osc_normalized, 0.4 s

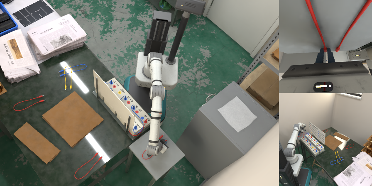R 650 136 17, -55 45 -70, -63 -77 0, 12. Base. Camera 1343 -179 1888, -50 4 -87, -9 99 10

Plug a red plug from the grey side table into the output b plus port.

[0.001, 0.000, 0.048, 0.000, 0.000, 0.000, 1.00, 0.000, 0.000, 0.000]
